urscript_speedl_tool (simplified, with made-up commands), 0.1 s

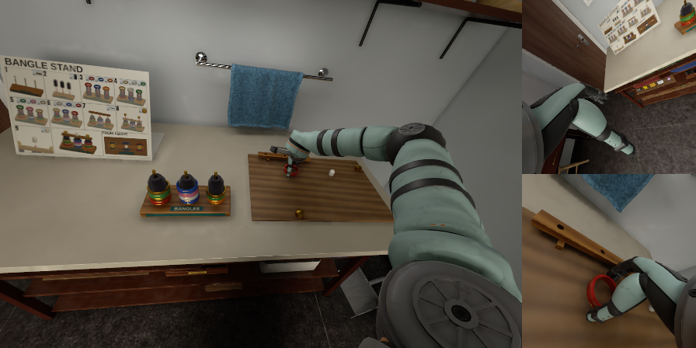R 192 498 608, 0 100 0, 39 0 92, 69, tips 13 -2 105, 18 80 106, 4 79 105. L -454 214 -147, 0 100 0, 59 0 -81, 81, tips 13 10 103, 18 -89 104, 3 -90 105. Base. Head -37 31. Camera 520, 9 66 74, 99 -14 0

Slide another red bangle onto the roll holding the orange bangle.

right: speedl(in_tool([-0.005, -0.002, 0.006, 0.00, 0.00, 0.00]), a=5)
right: rq_move(83)
right: set_thumb([0.000, 0.050, 0.000])
right: set_index([0.000, -0.050, 0.000])
right: set_middle([0.000, 0.000, 0.000])
left: speedl(in_tool([0.000, 0.000, 0.000, 0.00, 0.00, 0.00]), a=5)
left: rq_move(0)
left: set_thumb([0.000, 0.000, 0.000])
left: set_index([0.000, 0.000, 0.000])
left: set_middle([0.000, 0.000, 0.000])
set_base([0.000, 0.000, 0.00])
set_head([0.00, 0.00])
